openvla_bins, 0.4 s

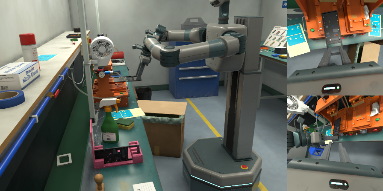R 20 -266 1823, -41 84 -35, -7 36 93, 31. L -39 -128 1758, -31 83 47, -12 -52 85, 35. Base. Camera 632, -3 -94 -33

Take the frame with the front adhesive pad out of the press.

121 142 122 128 128 128 61 164 118 132 186 123 133 83 128 128 128
